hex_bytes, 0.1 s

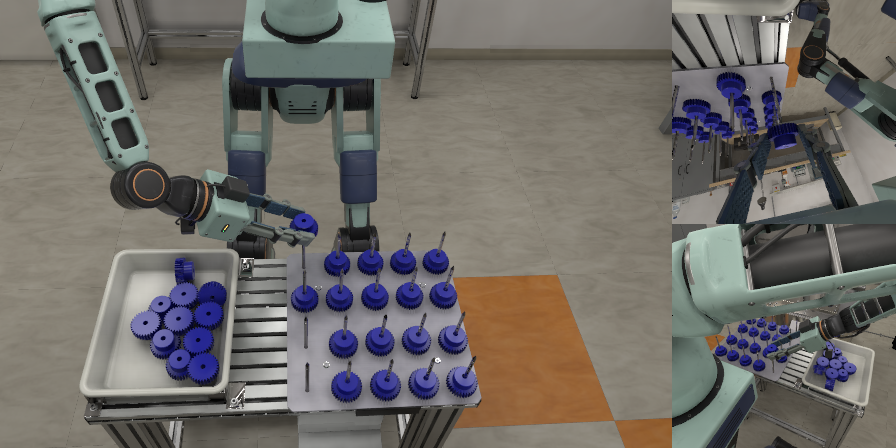R -39 731 613, 78 58 26, -32 0 95, 49. Base. Camera 871, 3 76 64, 100 -4 0

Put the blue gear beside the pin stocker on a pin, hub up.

8308018227F97FA80CB75800800800
